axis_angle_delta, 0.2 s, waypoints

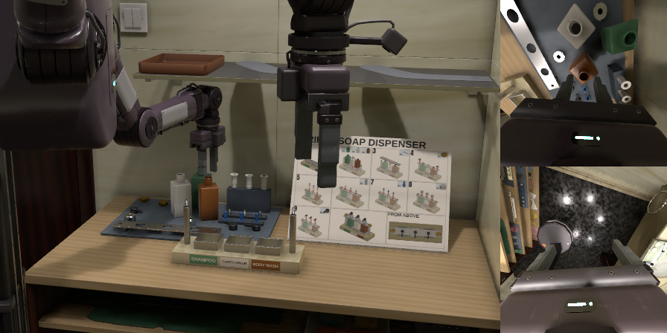R 390 -469 493, 0 0 -100, 0 -100 0, 110. L 362 670 155, 0 0 -100, 65 76 0, 39. Base. Camera 195 -1261 721, 14 95 -28, 99 -15 1

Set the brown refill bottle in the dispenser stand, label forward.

right position: 0.0 0.0 0.0; rotation: 0.24 -0.97 -0.09 0.1
left position: -0.1 0.1 -1.9; rotation: -0.67 0.74 -0.04 0.1
base: 0.0 0.0 0.0
